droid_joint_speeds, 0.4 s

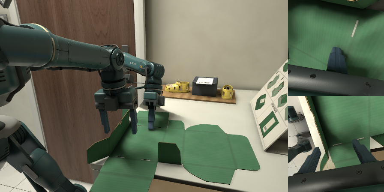R joints 103 11 -108 88 -80 74 -15, 464 7 81, 7 1 -100, 100 0 7, 76. L joints 73 43 -82 83 -81 69 -145, 524 165 15, 1 -43 -90, 0 90 -43, 0. Torso joints 346. Base. Camera 671 -524 382, -23 92 -33, 97 23 -3

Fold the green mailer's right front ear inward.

[0.25, 0.31, -0.12, 1.19, -0.51, -0.14, 0.95, 0.59, 0.00, 0.00, 0.00, 0.00, 0.00, 0.00, 0.00, 1.00, 0.000, 0.000, 0.000, 0.000]
